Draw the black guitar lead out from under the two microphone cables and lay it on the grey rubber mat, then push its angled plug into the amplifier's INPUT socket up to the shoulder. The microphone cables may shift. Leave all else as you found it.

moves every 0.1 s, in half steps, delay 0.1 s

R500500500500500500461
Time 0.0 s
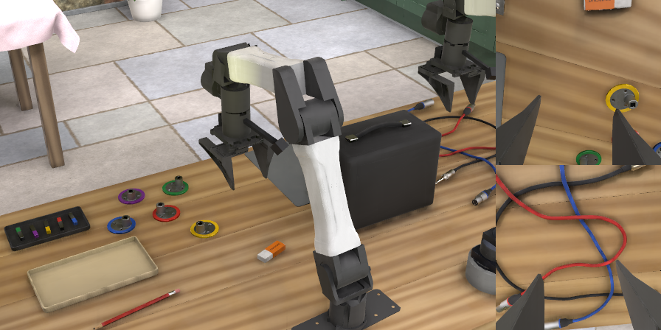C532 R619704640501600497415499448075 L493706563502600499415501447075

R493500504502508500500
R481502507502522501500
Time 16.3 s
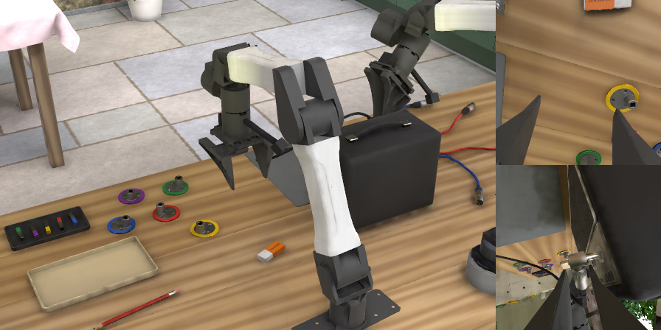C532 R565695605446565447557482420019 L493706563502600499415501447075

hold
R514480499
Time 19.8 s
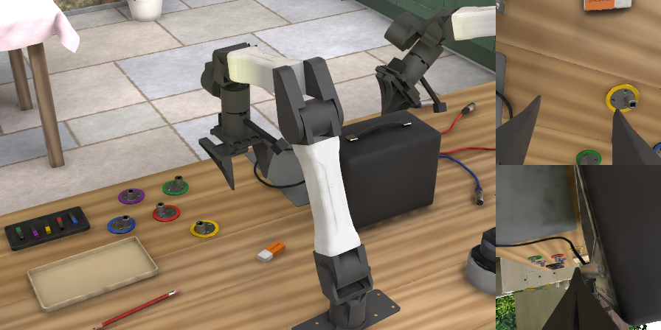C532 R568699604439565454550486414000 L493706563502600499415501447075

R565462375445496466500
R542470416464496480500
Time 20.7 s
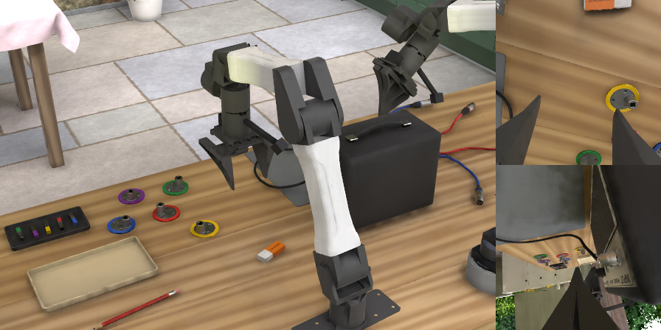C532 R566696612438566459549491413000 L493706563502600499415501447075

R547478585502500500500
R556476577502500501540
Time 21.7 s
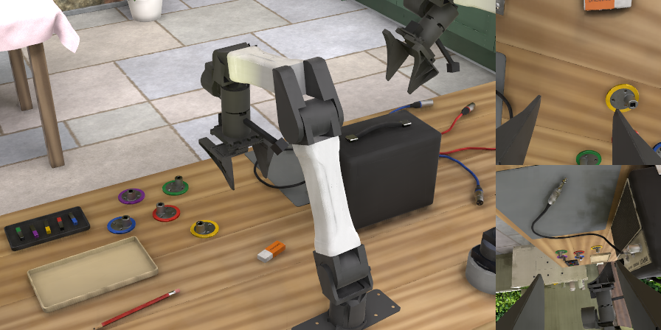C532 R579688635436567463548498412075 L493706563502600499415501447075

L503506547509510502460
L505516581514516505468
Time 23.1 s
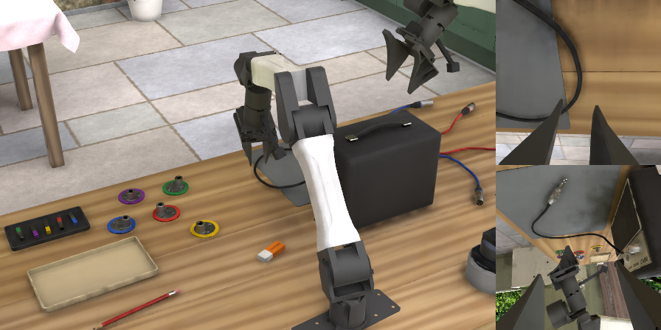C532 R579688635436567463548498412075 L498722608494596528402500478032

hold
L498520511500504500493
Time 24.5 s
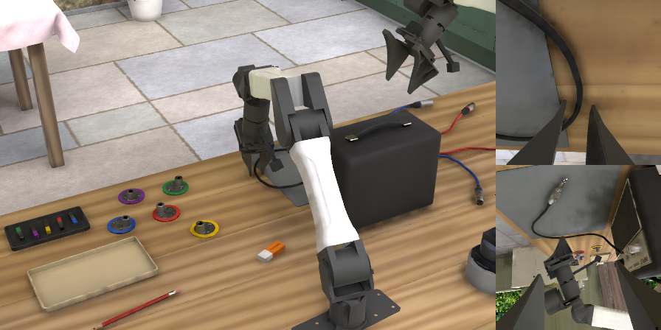C532 R579688635436567463548498412075 L497732612494596528402500479025

L507526494493502498500
L505528495
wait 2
L507528494493502498475
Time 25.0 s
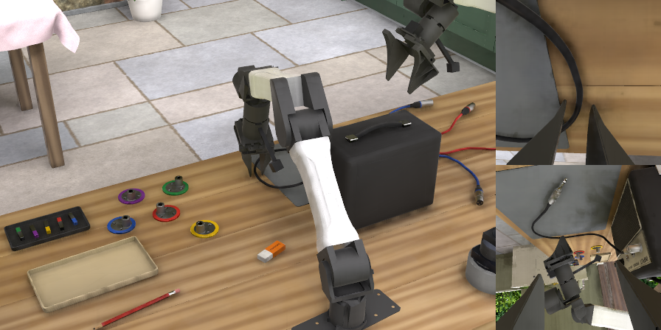C532 R579688635436567463548498412075 L497732612494596527402500479025

hold
L501526494
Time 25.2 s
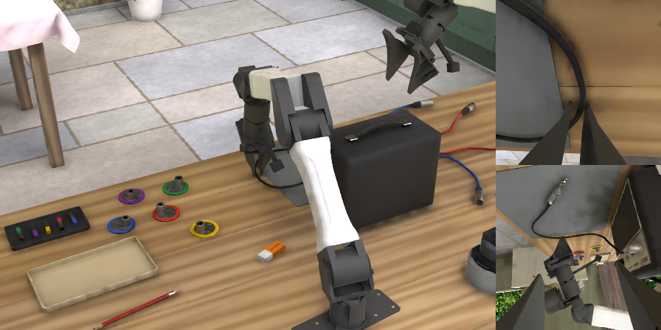C532 R579688635436567463548498412075 L498732612495596528402501479006

hold
hold
hold
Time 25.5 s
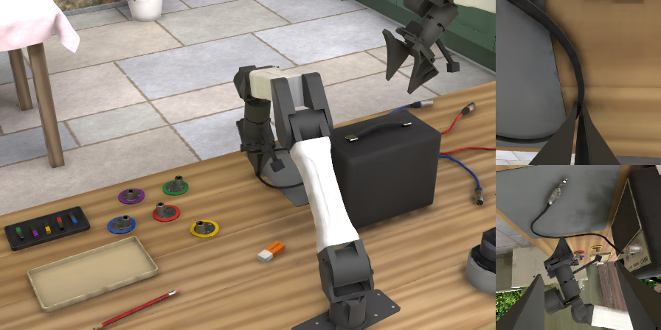C532 R579688635436567463548498412075 L498732612495596528402501479005

L500516498496500501500
L497498505500500502500
L498480509503500503500
L504468509
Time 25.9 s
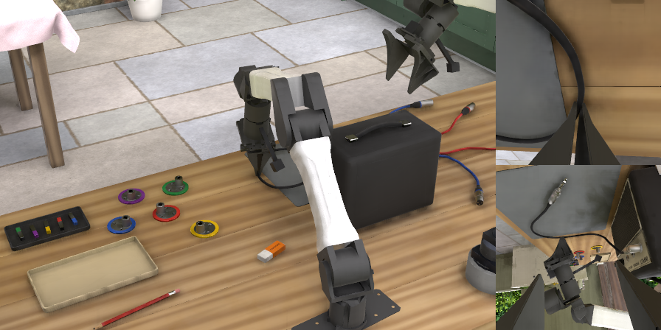C532 R579688635436567463548498412075 L497731612495596528402501479005

L513466509
L526470514
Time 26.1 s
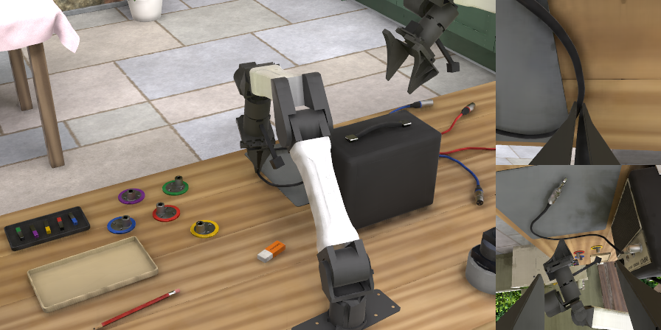C532 R579688635436567463548498412075 L498730613495596528402501479005

L537484518
L543500518
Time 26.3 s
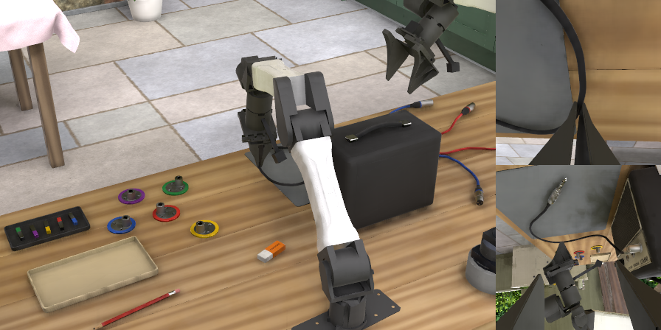C532 R579688635436567463548498412075 L499726613494596529402500479005

L543518514
L536528512
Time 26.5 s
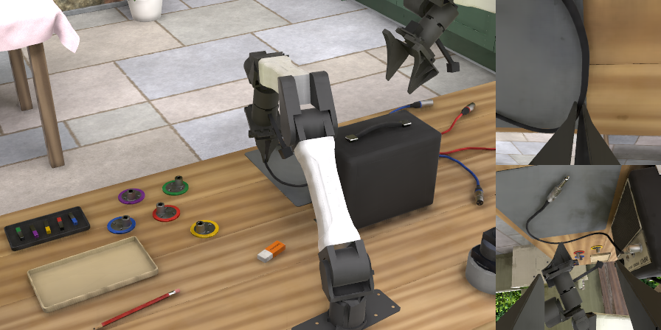C532 R579688635436567463548498412075 L503724616494595530402500480005

L525534508
L515536503496500499500
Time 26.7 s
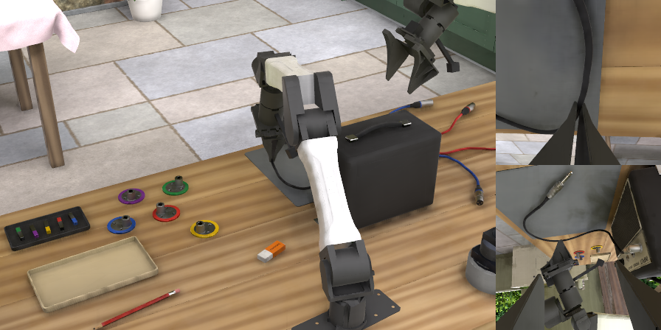C532 R579688635436567463548498412075 L506725617494595530402500480005

L509540496
L506540492491500498500
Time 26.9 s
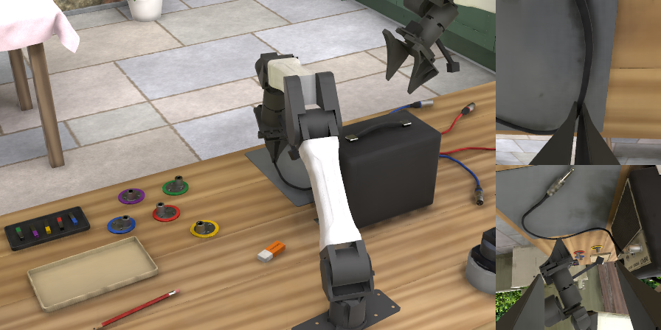C532 R579688635436567463548498412075 L507727618494595531402500480005

L506538492491500498520
hold
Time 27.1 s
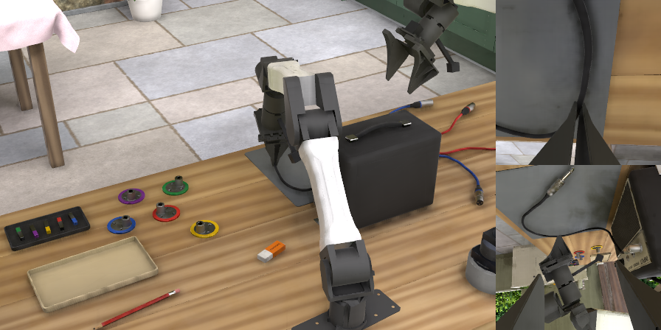C532 R579688635436567463548498412075 L507729618494595530402500480005

hold
hold
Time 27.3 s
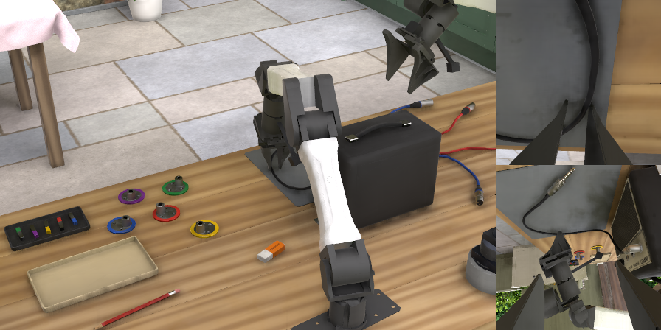C532 R579688635436567463548498412075 L508731617494596528402500480025

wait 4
L506506501500500500523
L507500502
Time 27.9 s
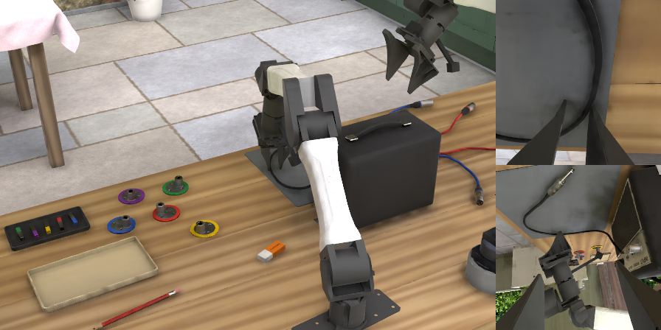C532 R579688635436567463548498412075 L507731617494596528402500480025

L509500502
L515500503501500496500
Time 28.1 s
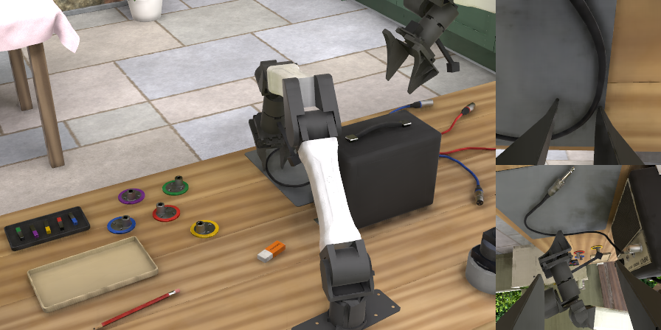C532 R579688635436567463548498412075 L507731617493596528402499479040

L514500505
hold
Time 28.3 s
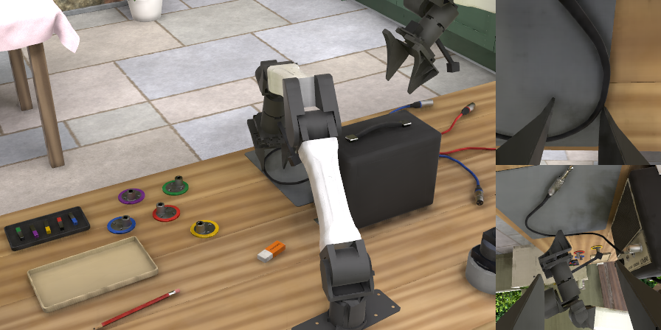C532 R579688635436567463548498412075 L507731617492596528402498479048

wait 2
L514482499
L515462492501502498527
L511432485501500496500
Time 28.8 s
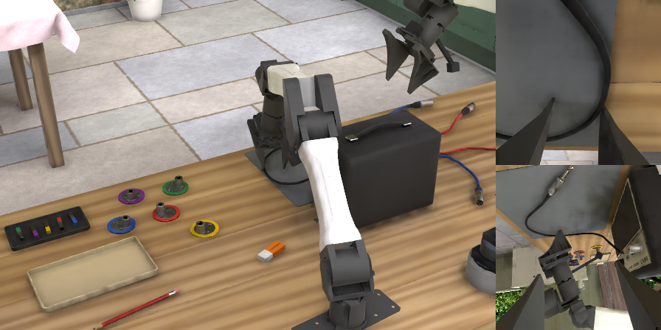C532 R579688635436567463548498412075 L507731617493596528402498479048

L500404482505498497500
L480392478507494496500
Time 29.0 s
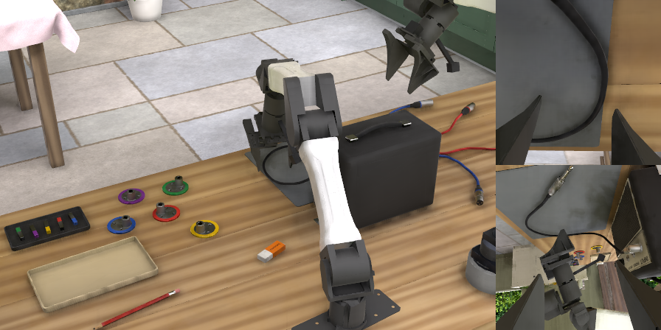C532 R579688635436567463548498412075 L507728615493597525402499479075

L458394471509490496500
L440410463509486496500
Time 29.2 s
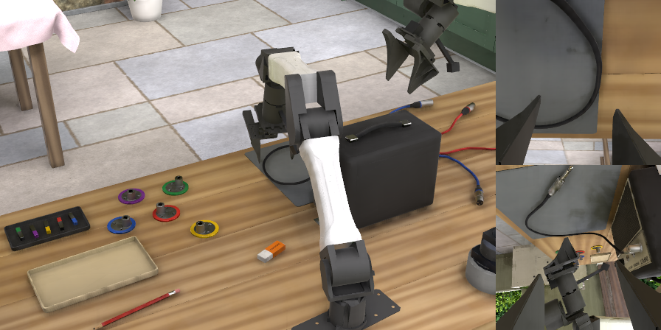C532 R579688635436567463548498412075 L507720612494597525402500478075

L435424454505486497500
L447442459503488497500
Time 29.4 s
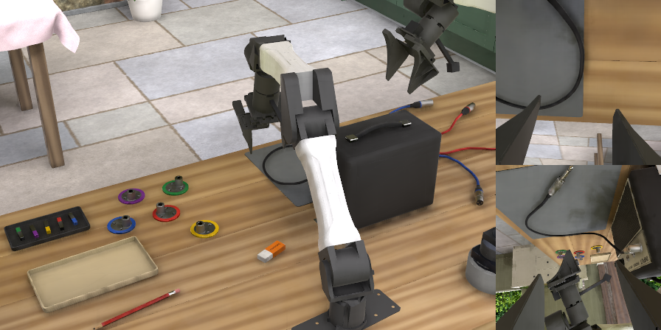C532 R579688635436567463548498412075 L503714610494596527403501475075

L462456470505492497500
L479468482
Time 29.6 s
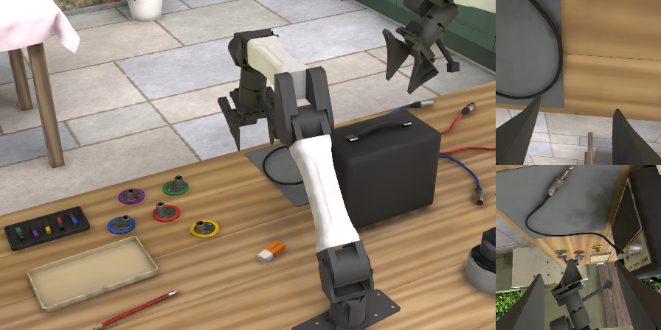C532 R579688635436567463548498412075 L496709606494596527405502469075

L493476489504498499500
hold
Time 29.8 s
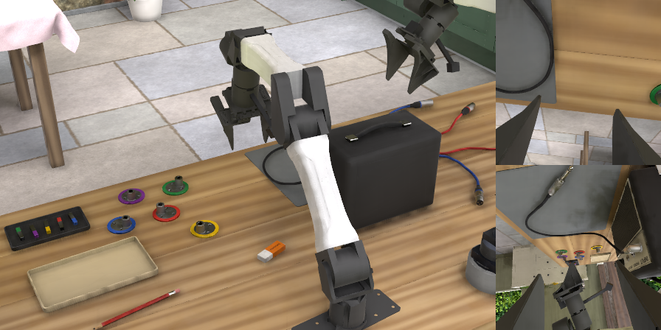C532 R579688635436567463548498412075 L493706603494596528406504467075

L501486494
hold
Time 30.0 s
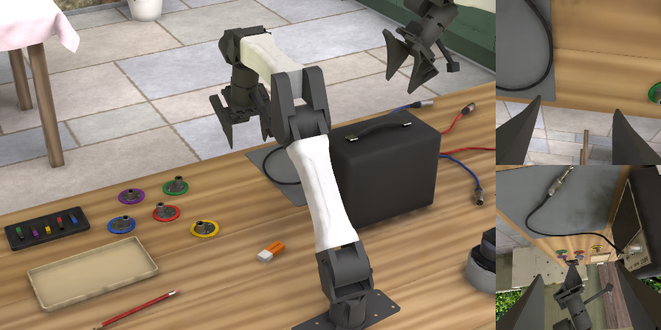C532 R579688635436567463548498412075 L492706603494596528406503466075

hold
hold
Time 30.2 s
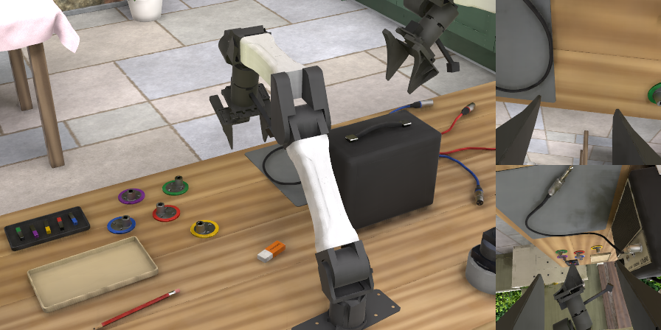C532 R579688635436567463548498412075 L492706603494596528406504466075

hold
hold
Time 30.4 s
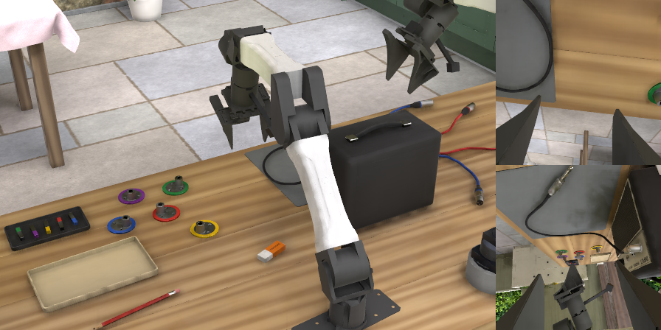C532 R579688635436567463548498412075 L492706603494596528406504466075

hold
hold
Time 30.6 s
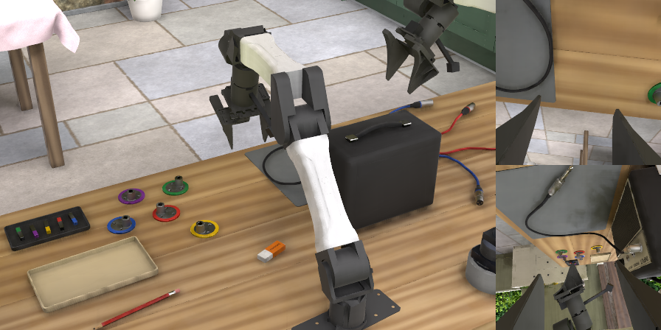C532 R579688635436567463548498412075 L492706603494596528406504466075

hold
hold
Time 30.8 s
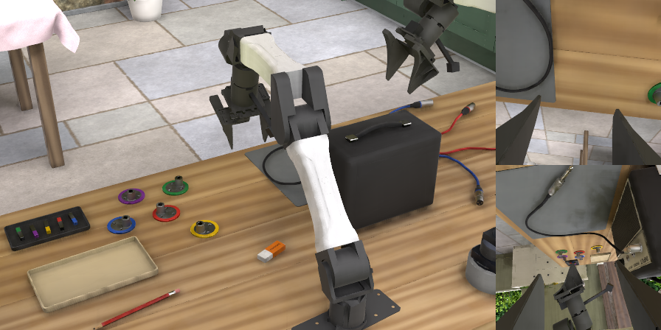C532 R579688635436567463548498412075 L492706603494596528406504466075

done
